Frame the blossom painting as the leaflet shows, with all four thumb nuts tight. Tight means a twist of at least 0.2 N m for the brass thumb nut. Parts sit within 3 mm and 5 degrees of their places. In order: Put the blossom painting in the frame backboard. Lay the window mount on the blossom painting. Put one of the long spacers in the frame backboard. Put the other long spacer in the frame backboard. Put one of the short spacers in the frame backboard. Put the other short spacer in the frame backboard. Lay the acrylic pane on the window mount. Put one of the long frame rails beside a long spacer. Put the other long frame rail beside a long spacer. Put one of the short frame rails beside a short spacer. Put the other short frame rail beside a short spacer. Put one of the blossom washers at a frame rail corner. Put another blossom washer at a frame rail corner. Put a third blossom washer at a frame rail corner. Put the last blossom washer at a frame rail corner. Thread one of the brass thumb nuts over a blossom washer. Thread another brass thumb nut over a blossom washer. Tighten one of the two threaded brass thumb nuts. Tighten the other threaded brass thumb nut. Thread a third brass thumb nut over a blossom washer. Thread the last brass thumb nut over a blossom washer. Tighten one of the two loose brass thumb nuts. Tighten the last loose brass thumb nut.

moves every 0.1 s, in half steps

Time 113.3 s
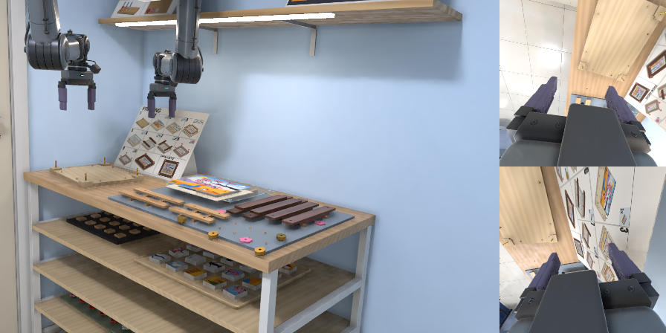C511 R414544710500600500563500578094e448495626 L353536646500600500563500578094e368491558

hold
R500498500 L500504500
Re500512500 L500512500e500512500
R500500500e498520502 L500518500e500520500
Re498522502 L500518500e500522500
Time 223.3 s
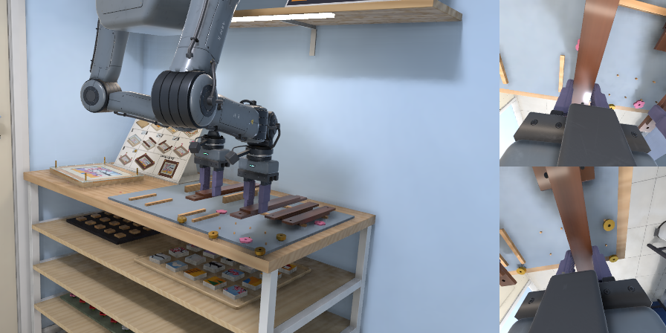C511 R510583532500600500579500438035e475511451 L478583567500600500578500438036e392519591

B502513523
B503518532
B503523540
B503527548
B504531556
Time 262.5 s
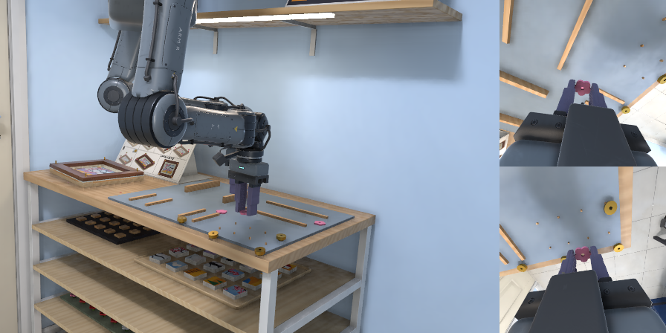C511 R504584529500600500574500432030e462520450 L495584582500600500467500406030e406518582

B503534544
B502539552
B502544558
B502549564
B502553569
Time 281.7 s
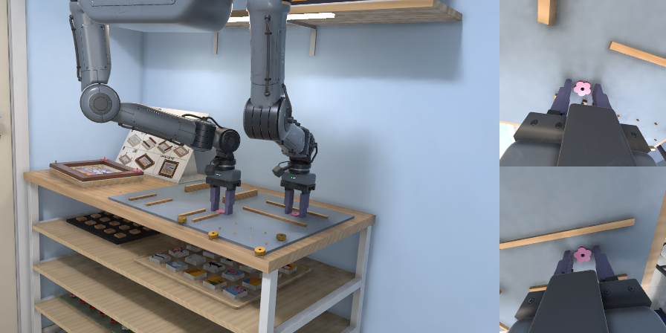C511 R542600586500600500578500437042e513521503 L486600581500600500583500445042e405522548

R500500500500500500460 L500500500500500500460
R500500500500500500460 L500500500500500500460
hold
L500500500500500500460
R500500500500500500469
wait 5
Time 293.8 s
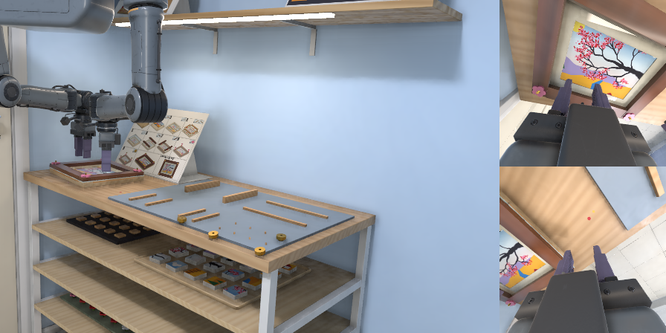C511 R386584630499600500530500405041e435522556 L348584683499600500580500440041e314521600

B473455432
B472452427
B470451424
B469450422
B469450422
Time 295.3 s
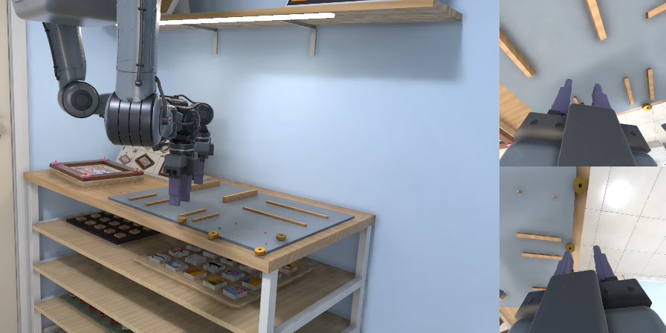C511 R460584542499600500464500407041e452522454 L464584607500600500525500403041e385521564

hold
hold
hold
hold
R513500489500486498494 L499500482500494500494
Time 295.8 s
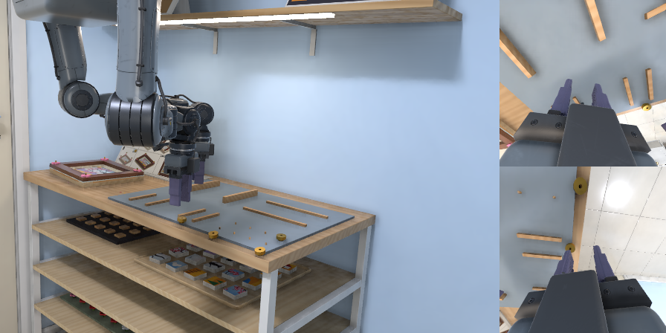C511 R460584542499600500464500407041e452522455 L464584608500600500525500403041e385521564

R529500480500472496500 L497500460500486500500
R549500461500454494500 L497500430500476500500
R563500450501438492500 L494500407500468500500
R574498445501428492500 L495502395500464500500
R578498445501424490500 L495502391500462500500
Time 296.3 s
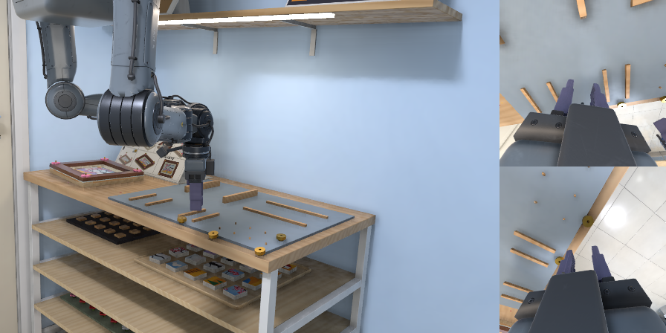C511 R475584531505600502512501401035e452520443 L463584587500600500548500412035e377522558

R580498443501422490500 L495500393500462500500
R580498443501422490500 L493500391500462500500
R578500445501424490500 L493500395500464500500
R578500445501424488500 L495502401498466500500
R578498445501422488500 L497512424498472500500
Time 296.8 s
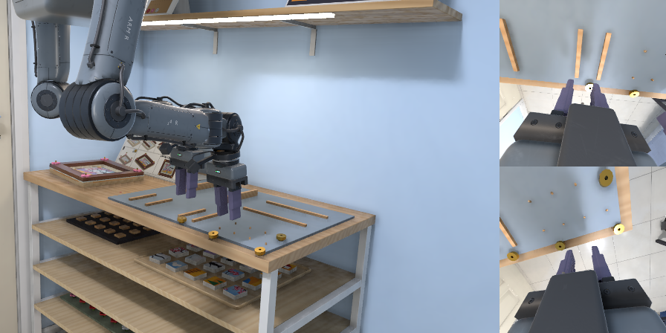C511 R496584516511599509576498435035e440517437 L461584559500600500575500434035e372522558

R576498445499422490500 L498524446500480500500
R563502452499428490500 L498528472
R551508463501438492500 L499524490
R536526472500462496500 L500514498498500500500
R523542486
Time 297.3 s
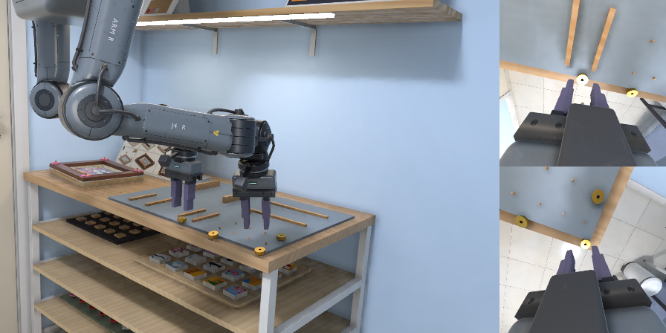C511 R512586504511598516599491488035e436519445 L461590551500600500581500441035e372522556

R511540493
R502526498
R500512500
R500504500
hold
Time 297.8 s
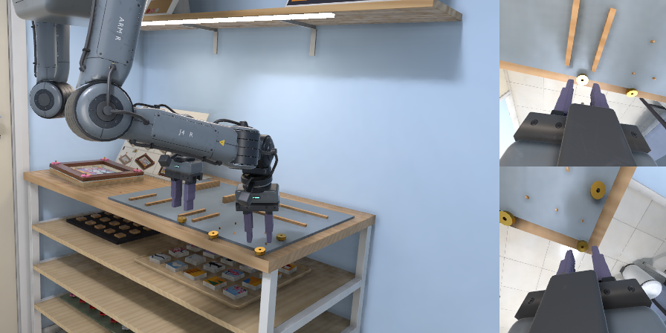C511 R513592503511598516599491489035e440519442 L461590551500600500581500441035e372522555

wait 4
R500500502 L500500502
hold
hold
hold
R500512502498500498500 L500516500
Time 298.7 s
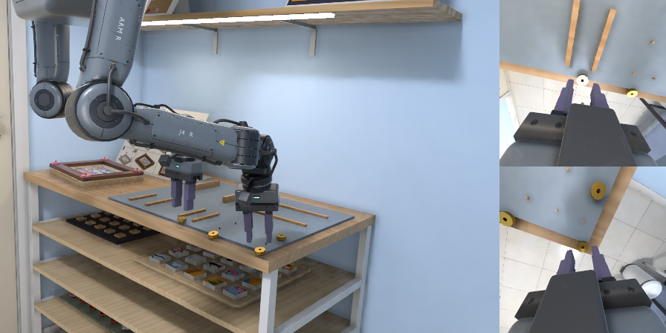C511 R513593504511598516599491489035e440519441 L461590551500600500581500441035e372522555

R502526504 L500530500
R502530504498500498500 L498532498500502500500
R504526506 L500530500
R502520504 L500524500
R502514502 L500516500
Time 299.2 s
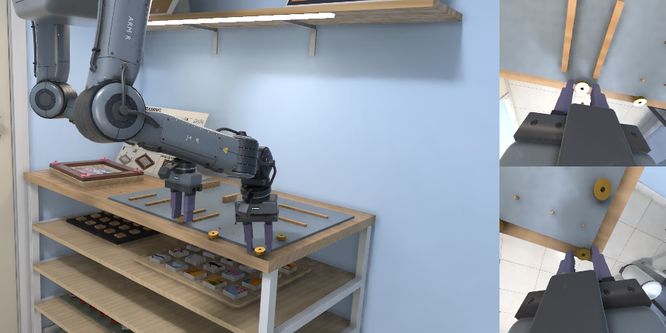C511 R514600505512598515599489489035e445518438 L461598551500600500580500441035e374522553

hold
R500502500
L500500500
hold
R500500500500500500465 L500500500500500500465
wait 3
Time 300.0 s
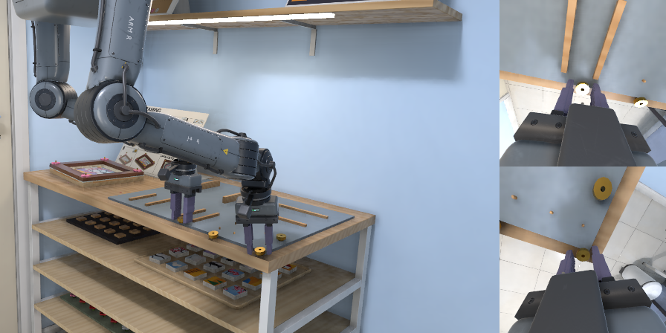C511 R514600505512598515599489489031e446518438 L461599551500600500580500441029e374522552

hold
hold
hold
hold
R500482500 L500488500
R500462500 L500472500
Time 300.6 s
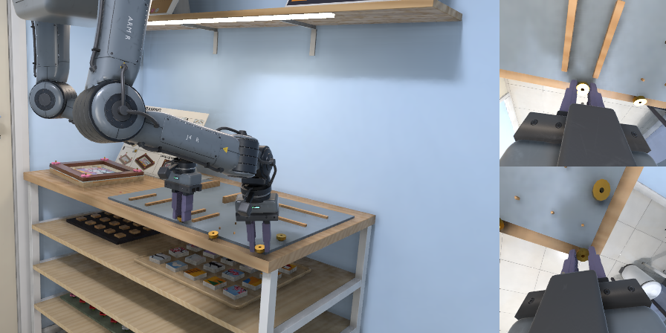C511 R514597505513598515599489489023e445518438 L461597551500600500580500441023e373522553

R498438500 L500456500
R494426498 L500448500
R477436480 L500450500
R456456463 L502458500
R447478456 L498470498500500502500
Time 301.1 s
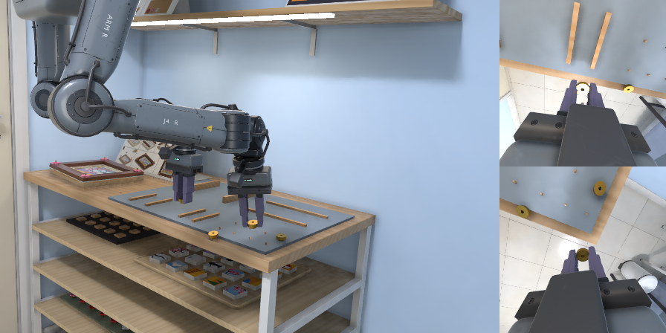C511 R507582499513598515599489489023e432517442 L461584551500600500580500441023e372522557

R453494459 L498480500
R466500470 L502490500
R479500483
R490500493
R496500498
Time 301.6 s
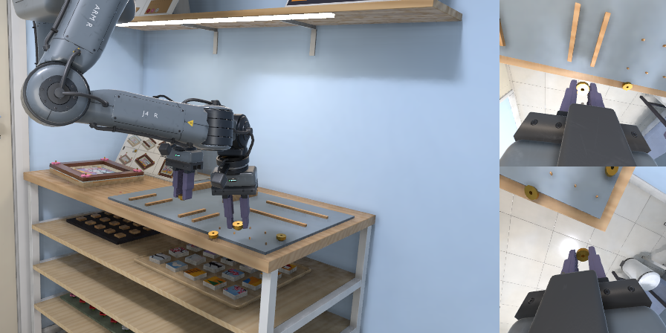C511 R500582494513598515599489489023e425513435 L461583551500600500580500441023e372522559

hold
hold
B500501501
B503503505
B507506513
B513510522
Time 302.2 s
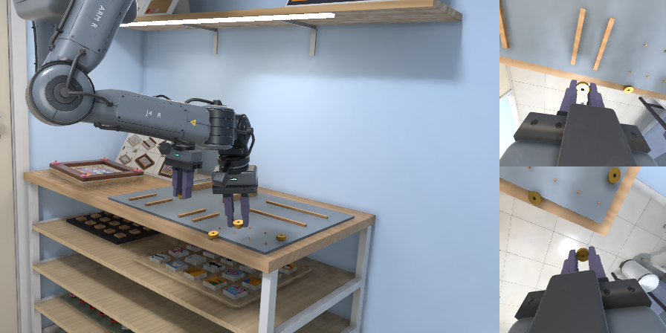C511 R501582497512598515599489491023e426512437 L460583553500600500581500442023e371522560

B518514531
B522518540
B526523549
B530526556
B534529561
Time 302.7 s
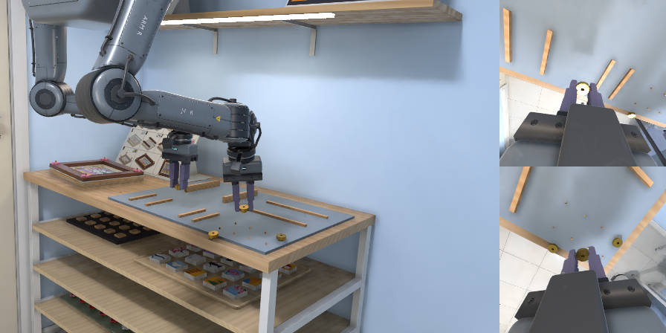C511 R503582534509598517599489509023e439512458 L452583582500600500591500458023e365522570

B536532567
B538535572
B540537576
B542537578
B542538579
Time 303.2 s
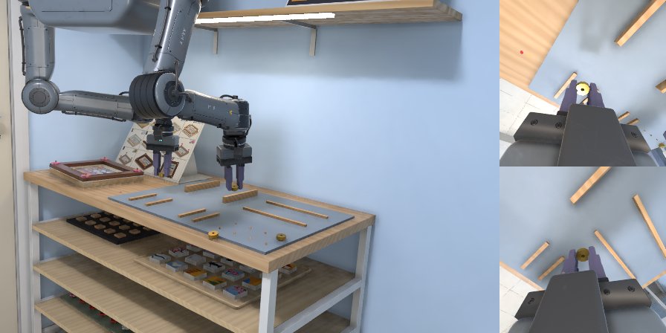C511 R493582590504598519592489537023e453513498 L430583622500600500599500486023e350522585

B542539579
B542539579
B541537577
B540535574
B538533570
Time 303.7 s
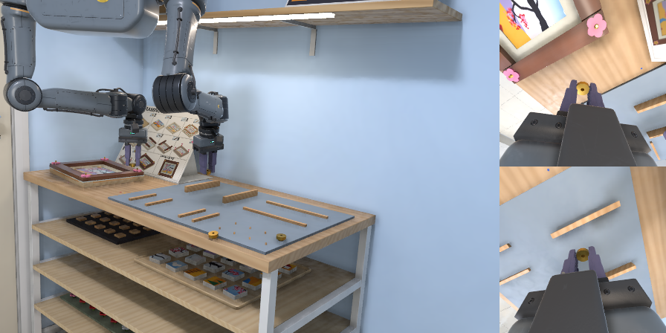C511 R466582642499598519577489562023e454513543 L397583654500600499599500515023e331522596

B535531566
B531529560
B528525553
B525521545
B521517537
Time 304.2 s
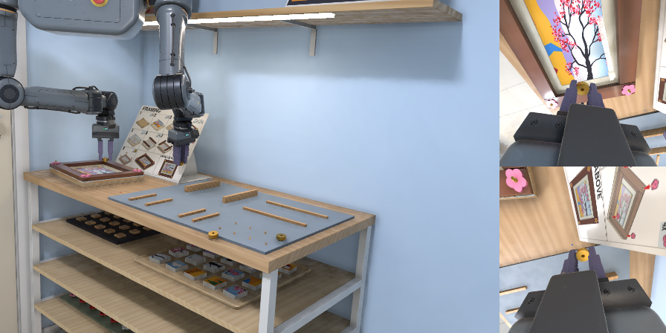C511 R438582673495598518563489577023e447513575 L368583670500600500594500535023e315522600

B516513529
B511509519
B505504510
L502500498
hold
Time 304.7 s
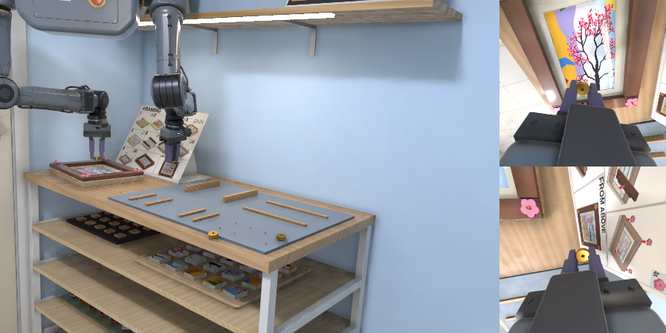C511 R430582679494598518559489580023e444513584 L361583673500600500592500540023e310522600

hold
hold
R482500501498508500500 L482500507500496500500
R462500497494520500500 L461500511500490500500
R434502498490532499500 L432500522500484500500
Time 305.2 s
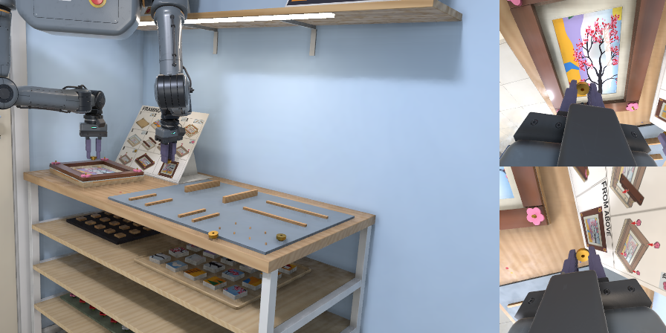C511 R425582679495599515567492574023e445513584 L355583675500600500590500544023e309522599

R414502496486542499500 L412500528500478500500
R406502494484546499500 L400500533500474500500
R406502494484546499500 L397500535500474502500
R420502495484540499500 L398500533500476502500
R440504496488532499500 L402500532500476502500
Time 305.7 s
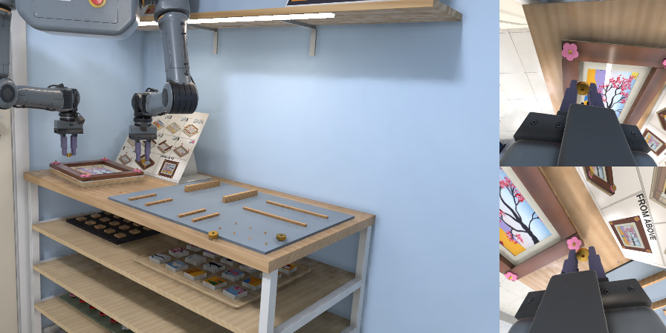C511 R401583677501600502591499542023e449517599 L327583684500600499577500564023e310522597

R464510498494518502500 L418500527500478500500
R484516499 L436502522502482500500
R496512500 L461510511502490502500
R498504500500500500500 L480516505500496502500
L494512502
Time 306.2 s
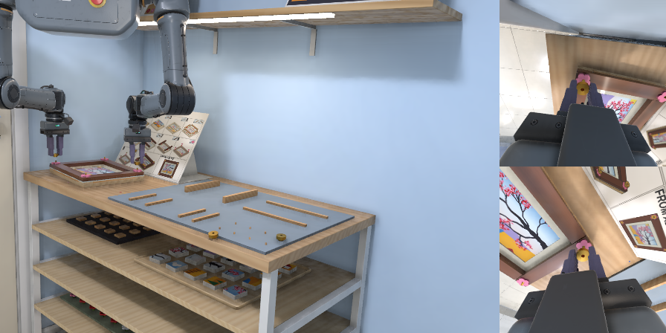C511 R398585677500600500593500537023e446519602 L315585688500600499569501572023e311522599

hold
hold
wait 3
R502500500
L502498500
hold
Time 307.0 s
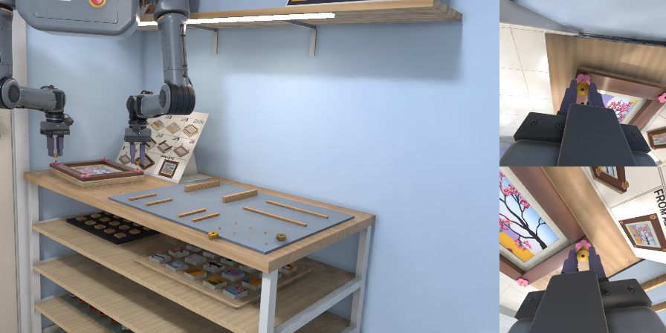C511 R398585677500600500593500537023e446519601 L315585688500600500569500572023e312522599

hold
hold
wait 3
R500510500 L502512500
R502518502 L502522500500500498500
R502518502 L502518500
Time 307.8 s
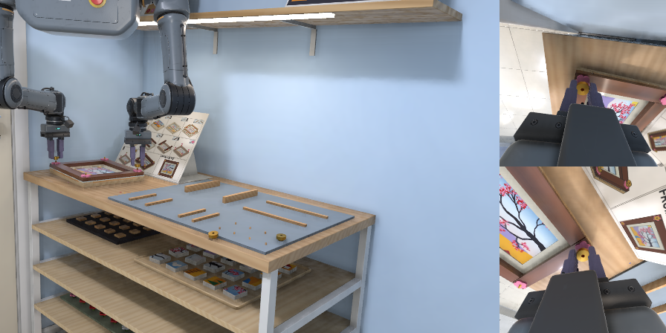C511 R398588677500600500593500537023e446519602 L316588688501600499569500572023e313522600

R500512500 L500514500
R498508498 L498508500
R500506500 L500506500
hold
hold
R500504500500544500500 L500502500502542500500
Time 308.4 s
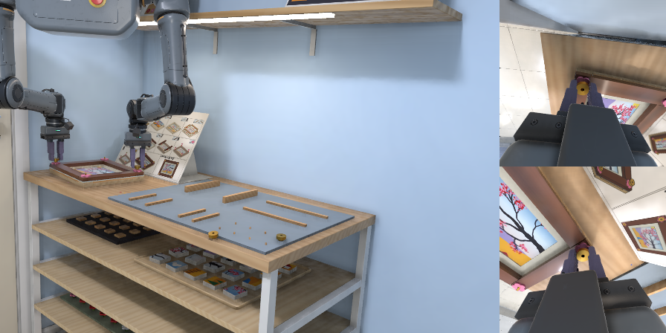C511 R398589677500600500593500537023e446519602 L315589688501600500569500572023e314522600

R500504500500590500500 L500504500502584500500
R502504500500604500500 L500504500500598500500
R502504500500604500500 L500502500500600500500
R502504500502604500500 L500502500502600500500
R502504500502606500500 L500504500500600500500
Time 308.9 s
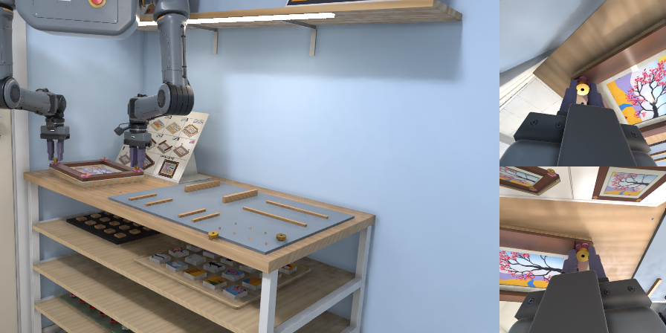C511 R398589677500600500586500449023e445519602 L315589688500600500600500494023e312522598

R502504500500606500500 L500502500500600500500
R502504498500606500500 L500502500502600500500
R502504498500606500500 L500502500502600500500
R502504498500606500500 L498502500500600500500
R502504498500604500500 L498504500500600500500
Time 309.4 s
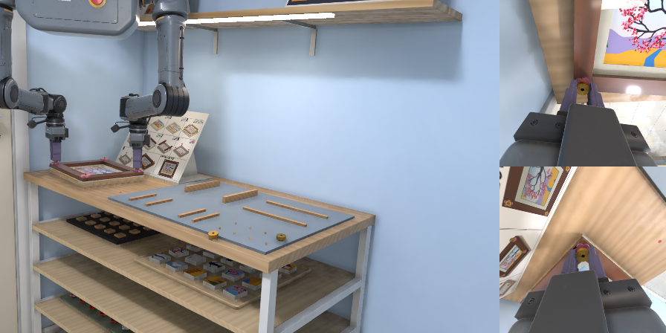C511 R398589677500600500503500400023e440520604 L315589688501600500553500415023e310522600

R502504498500604500500 L498504500502594500500
R502504498500606500500e464502502 L498502500500558500500
R500504496500606500500 L498502500500520500500
R500504496500606500500e470500498
R500504496500606500500e486500495
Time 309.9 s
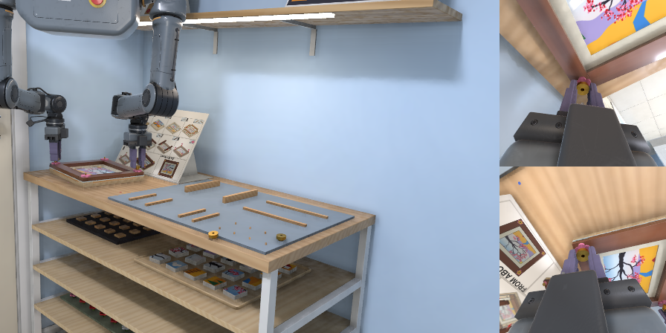C511 R398589677500600500418500443023e432521606 L315590688501600500511500401023e309522602

R500504496500604500500e486498495
R500504496500598500500e480498497
R500504496500562500500
hold
hold
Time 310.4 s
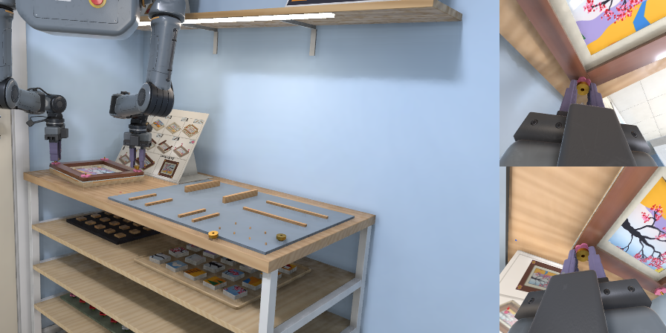C511 R398589677500600501400500505023e429521605 L315590688501600500511500401023e309522602

R500504496498502500510 L498504500500500502510
hold
hold
hold
hold
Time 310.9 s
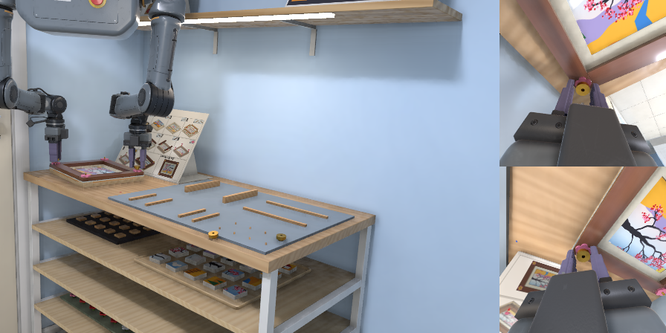C511 R398590676500600500400500506033e429521606 L315590688500600500511500401033e308522603

R498500500
R498500502500492500500 L500498500500494500500
R500500502500456500500 L500500500500456500500
R502500500500418500500 L502500500500418500500
R502500500500400500500 L504500498500402500500
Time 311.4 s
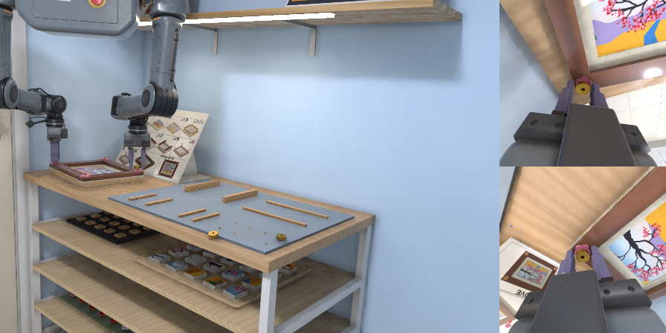C511 R398590677500600500403500474033e434521606 L315590688500600500542500409033e310522601

R500500500500398500500e541494485 L502500498500398500500
R498498500500398502500 L498500500500398500500
R500498498500398502500 L500500502500398500500
R500500500500398502500 L500500500500398500500
R500500500500398500500 L500500500500398502500
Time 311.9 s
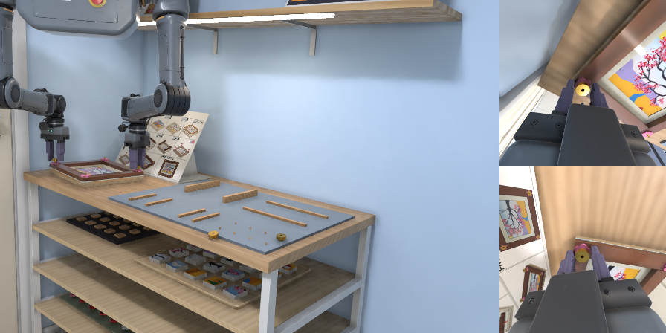C511 R398590677500600500459500409033e442519603 L315590688501600500597499475033e312522599

R500500500500400500500 L500500500500398502500
R500500502500400502500 L500500500500398500500
R500500502500398502500 L500500500500398500500
R500500500500398502500 L500502500500398500500
R500500500500398500500 L500500502500400500500
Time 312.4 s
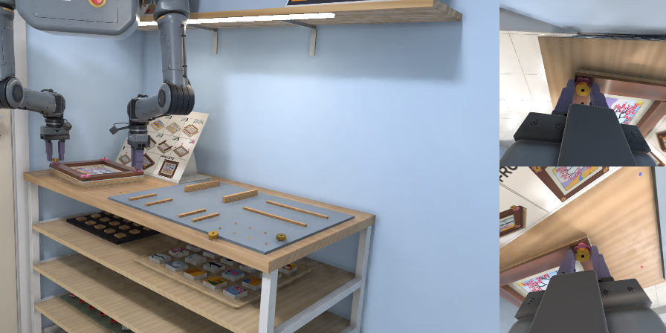C511 R398590677500600500562500421033e446519602 L315590688501600500567499574033e314522600

R500500500500398500500 L502500500498400500500
R500500500500398500500 L500500500498398500500
R500500500498400500500 L500500500500398502500
R500500500498400500500 L500500500500398502500
R500500500500398502500 L500500500500398500500
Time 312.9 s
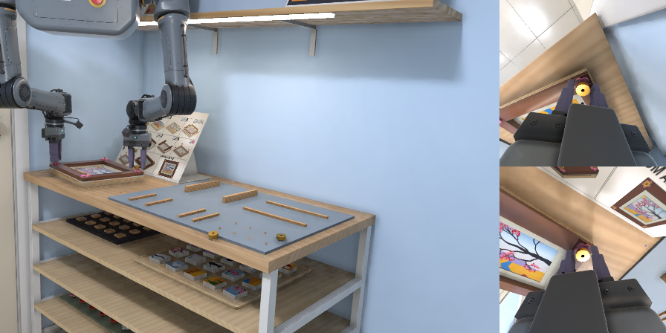C511 R398590677501600500600499507033e447519603 L315590688500600500476500597033e318522604

R500500500500398502500 L500500502500398500500
R500500502500406500500 L502500500498406500500
R500500502500442500500 L500500500498442500500
R500500500500480500500
hold
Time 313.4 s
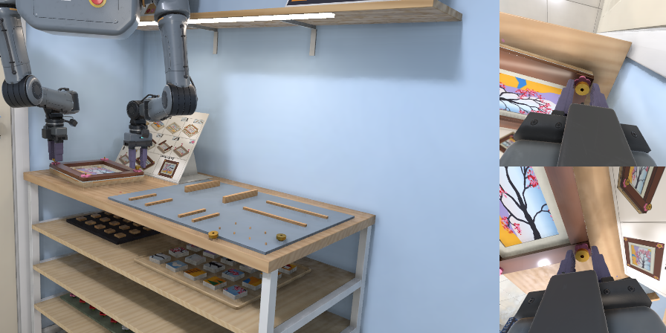C511 R398590677500600500575500567033e448519605 L315590688501600500422501562033e324521609

hold
R500500502500502500467 L500500500500500500467
hold
R500500500 L500500500
hold
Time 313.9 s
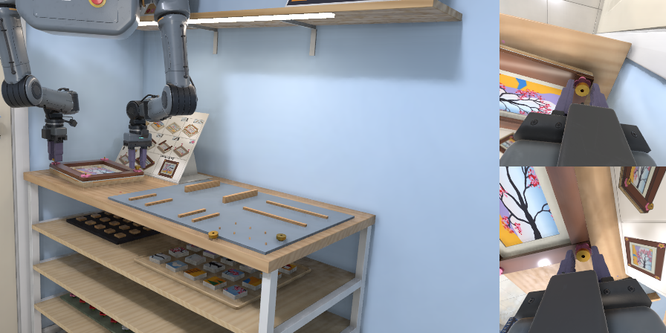C511 R398590677500600500575500566033e447519605 L315590688501600500422501562033e324521609

hold
hold
R500500500500506500500 L500500500500508500500
R500500500500544500500 L500500500500544500500
R500500500500582500500 L500500500500582500500
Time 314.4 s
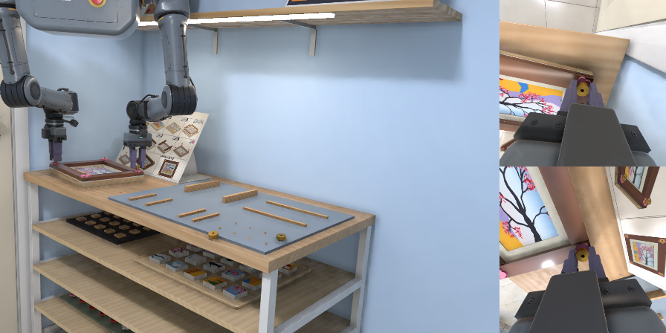C511 R398590677500600500584500555023e447519604 L315590688501600500431501573023e322521608

R500500500500600500500 L500500500500600500500
R500500500500604500500 L500500500500604500500
R500500500500602500500 L500500500502604500500
R500500500500602500500 L500500500502604500500
R500500500500602500500 L500500500500602500500
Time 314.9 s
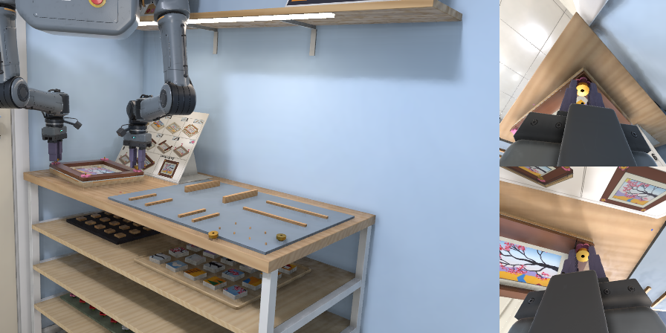C511 R398590677500600500593500462023e447519602 L315590688501600500521500598023e316522602

R500500500500602500500 L500500500500602500500
R500500500500602500500 L500500500502604500500
R500500500500602500500 L500500500502604500500
R502500500500602500500 L500500498502602500500
R502500500500602500500e490502499 L500500498500602500500
